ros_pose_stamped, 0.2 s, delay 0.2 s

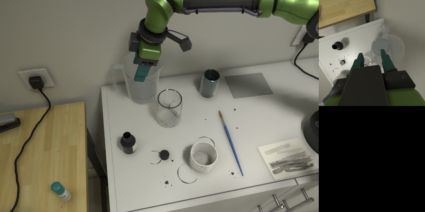R 565 237 179, 27 10 -96, 62 -78 9, 51. Camera 257 610 667, 32 -49 -81, -83 -56 2
pose: {position: {x: 0.5651, y: 0.2374, z: 0.1794}, orientation: {x: -0.932, y: -0.331, z: -0.143, w: 0.002}}
gripper: {position: 0.0512}

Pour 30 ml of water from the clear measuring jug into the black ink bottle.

pose: {position: {x: 0.5653, y: 0.2362, z: 0.1676}, orientation: {x: -0.932, y: -0.332, z: -0.144, w: 0.002}}
gripper: {position: 0.0422}
